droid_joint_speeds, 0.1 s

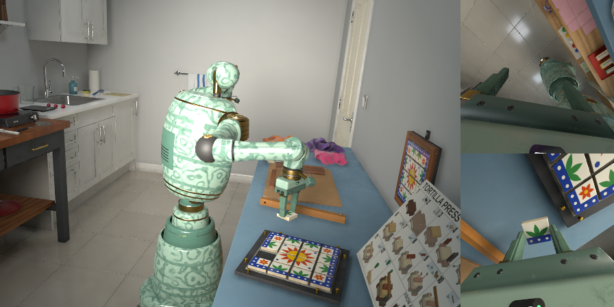R joints 106 140 -88 105 -132 118 -4, 93 -652 72, 0 0 -100, -94 -34 0, 49. L joints 118 86 -80 138 160 -134 106, 320 340 166, 0 0 -100, 0 -100 0, 110. Torso joints 248. Base. Camera -612 -1573 569, 44 86 -26, 90 -44 7

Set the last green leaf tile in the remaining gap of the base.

[-0.19, 0.03, 0.01, -0.75, 0.17, -0.23, -0.96, 0.64, 0.00, 0.01, 0.00, 0.01, 0.01, 0.00, 0.00, 0.00, 0.000, 0.000, 0.000, 0.00]
